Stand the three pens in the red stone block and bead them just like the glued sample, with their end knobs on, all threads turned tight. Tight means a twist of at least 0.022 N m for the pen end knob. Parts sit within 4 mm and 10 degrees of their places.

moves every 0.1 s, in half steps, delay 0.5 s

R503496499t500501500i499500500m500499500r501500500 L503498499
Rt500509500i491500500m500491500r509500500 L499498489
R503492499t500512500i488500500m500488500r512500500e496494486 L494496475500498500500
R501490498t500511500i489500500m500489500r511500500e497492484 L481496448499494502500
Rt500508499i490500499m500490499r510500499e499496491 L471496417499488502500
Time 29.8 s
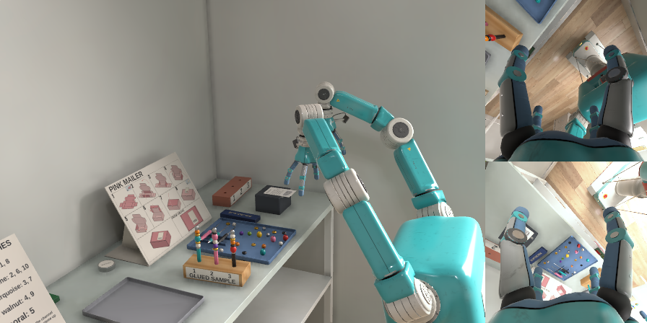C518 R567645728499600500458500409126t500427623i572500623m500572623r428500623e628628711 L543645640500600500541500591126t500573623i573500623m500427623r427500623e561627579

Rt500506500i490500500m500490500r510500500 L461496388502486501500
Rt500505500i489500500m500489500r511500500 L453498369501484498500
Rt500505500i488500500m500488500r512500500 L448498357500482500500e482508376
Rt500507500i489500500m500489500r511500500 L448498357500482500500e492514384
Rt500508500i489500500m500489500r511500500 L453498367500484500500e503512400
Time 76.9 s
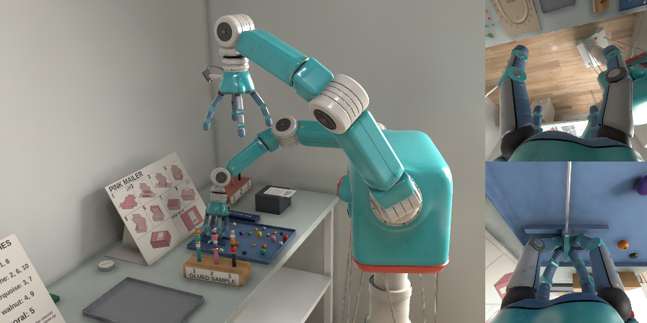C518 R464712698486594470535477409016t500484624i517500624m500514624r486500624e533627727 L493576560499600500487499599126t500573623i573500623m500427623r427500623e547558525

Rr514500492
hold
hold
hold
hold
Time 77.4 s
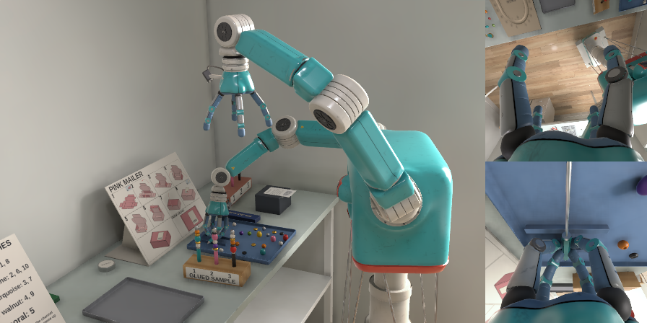C518 R464712698486594470535477409012t500487622i513500622m500513622r487500622e533627727 L493576560499600500487499599126t500573623i573500623m500427623r427500623e547558525

hold
R502498501
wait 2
R502484501
R502466501
R501440503
R501420509503496497500
R503418537515488494500
R503428568526476492500t500508496m499486493
R505442599537466489500
R507454614546460488500
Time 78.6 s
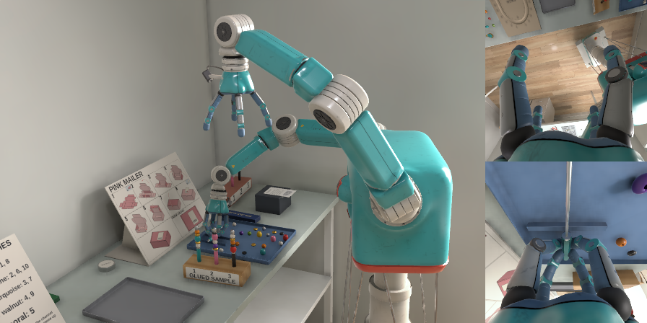C518 R464710699486594470535477409012t500488622i513500622m500513622r487500622e534625728 L493576560499600500487499599126t500573623i573500623m500427623r427500623e547558525

R508468616550456489500
R509482613552454494500
R510492611553454499500
R511496609551456504500
R511500607552456509500e526486536
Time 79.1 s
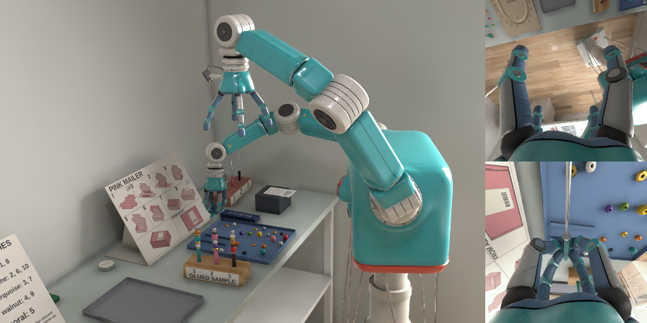C518 R465691713495599486548490413012t500487622i513500622m500513623r487500622e535613728 L493576560499600500487499599126t500573623i573500623m500427623r427500623e547558525

R511500609551454512500e538494550
R512502616547454518500e550508567
R512504622546456521500i487501494m499486493r515501492e558520572
R512504622539462521500m499486493e557524563
R511506613532468519500i487501494m499486493r515501492e552532553
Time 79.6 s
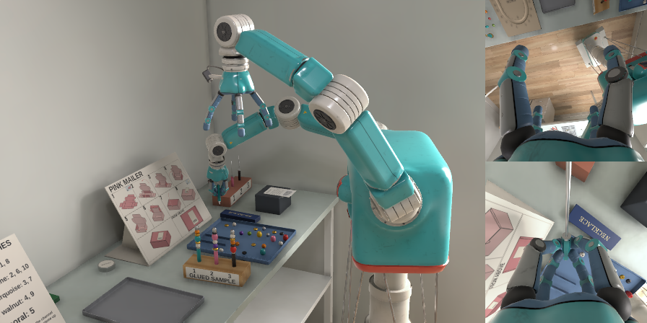C518 R467687745495594533579524444012t500487622i513500622m500513623r487500622e537609729 L493576560499600500487499599126t500573623i573500623m500427623r427500623e547558525

R508502585523476514500i487501493m498486492
R506500552513486511500i487501493m498486492r515501491
R503496524506494506500i487501493m498486492r515501491
Ri488501493m498486492r515501491
R500496500i488501493m498486492r515501491
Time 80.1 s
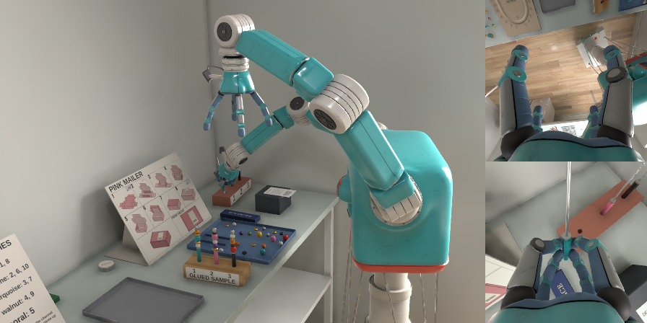C518 R469688777463570562586551494012t500487622i513500623m500513623r487500622e550611745 L493576560499600500487499599126t500573623i573500623m500427623r427500623e547558525

Ri488501493m498486492r515501491
Ri488501494m498486493r515501491
Ri488501494m498486493r515501491
Ri488501494m498486493r515501491
Ri488501494m498486493r515501491
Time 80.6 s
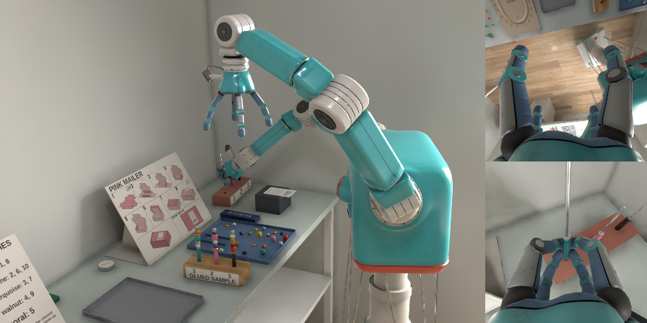C518 R470689790451559564581557510012t500488622i513500623m500513623r487500622e556615751 L493575560499600500487499599126t500573623i573500623m500427623r427500623e547558525

Ri488501494m498486493r515501491
Ri488501494m498486493r515501491
Ri488501494m498486492r515501491
Ri488501494m498486492r515501491
Ri488501494m498486492r515501491
R500496500i488501494m498486492r515501491
Ri488501494m498486493r515501491
Ri488501494m498486493r515501491
Ri488501494m498486493r515501491
Ri488501494m498486493r515501491
R499502502i488501494m498486493r515501491
R496514505i488501494m498486493r515501491
R494522506i488501494m497486492r515501490
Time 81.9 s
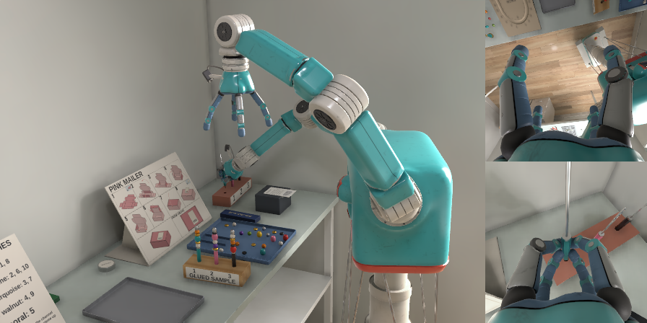C518 R470689790451559564581557510012t500488622i513500623m500513623r487500622e556615751 L493576560499600500487499599126t500573623i573500623m500427623r427500623e547558525

R496522505i488501494m497486492r516501490
R499520502t499507497i488501495m497486493r516501491
R505520497i488502494m497486493r516501491
R506520496i488502494m497486493r516501491
R506524496i489502494m497486493r516501491
R506524494t499507496i489502494m497486492r516501491
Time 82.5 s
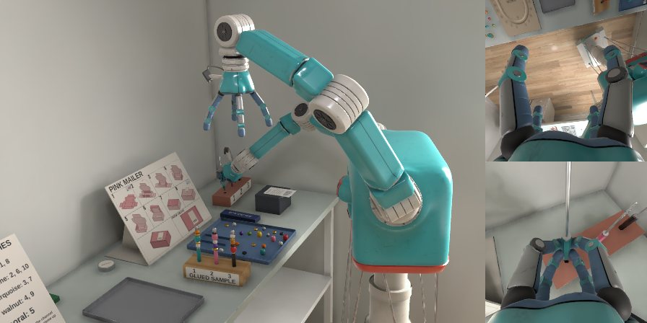C518 R469692792451559564582557510012t500488622i513500623m500513622r487500622e554618750 L493576560499600500487499599126t500573623i573500623m500427623r427500623e547558525

R505522491t499507496i489502494m497486492r516502491
R506522489i489502495m497486493r515502491
Rt499506497i491502495m497485492r516502490
Rt499506497i491502495m497485492r516502490
Rt499506497i491502495m497485492r516502490
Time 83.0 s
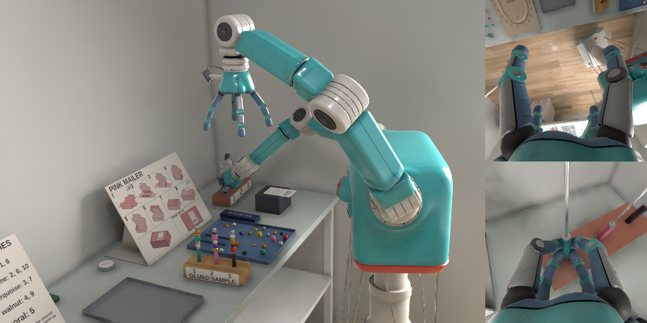C518 R469699791451559564581557510012t500488623i512500623m500513623r487500622e553622749 L493575560499600500487499599126t500573623i573500623m500427623r427500623e547558525

Rt499506497i492502496m497485492r516502490
Rt500503499i496501498m498492497r508501496
R501494496t500501500i499500500m500499500r501500500
Rt500499500i501500500m500502500r498500500
R501492496t500497500i502500500m500503500r497500500
R501490498t500496499i504500499m500504499r496500499
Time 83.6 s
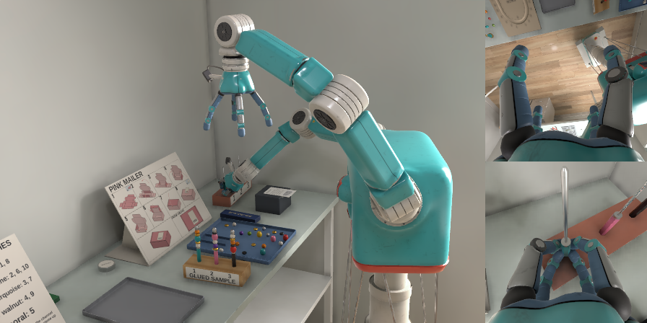C518 R470702790451558565581557510011t500489622i511500622m500513623r487500622e552625749 L493576560499600500487499599126t500573623i573500623m500427623r427500623e547558525

R500488500r497500500
R506484494
R516474484i501500500m500501500
R526462464497498497500t500500501i499500500m500498500r501500500e521458513
R534450442492494493500t500503499i493500497m500493497r506500497e533438515
R533454425484488486500t500506498i490500496m500490496r510500496e532440513
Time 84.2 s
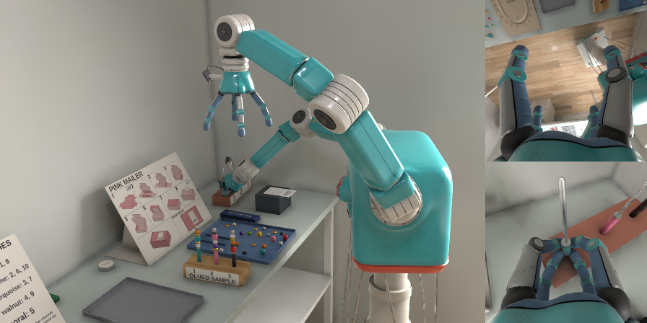C518 R470701790451559564582557510018t500485622i514500622m500516623r484500622e552624749 L493576560499600500487499599126t500573623i573500623m500427623r427500623e547558525

R524474415473480474500t500507497i490500495m500489495r510500495e520448502
R512490407464472463500t500498501i504500502m500503502r497500502
R508502399461468458500t500495503i508500504m500507504r493500504
R507512391464468456500
R508524387465468453500
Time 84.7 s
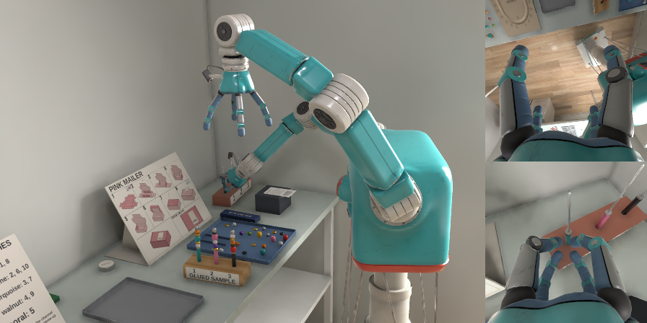C518 R474694782451562561582556510019t500484622i515500622m500516622r484500622e557615752 L493575560499600500487499599126t500573623i573500623m500427623r427500623e547557525

R507536389469468452500
R505544394473470453500
R505538413479474462500
R505526439486482472500
R504512468492492485500
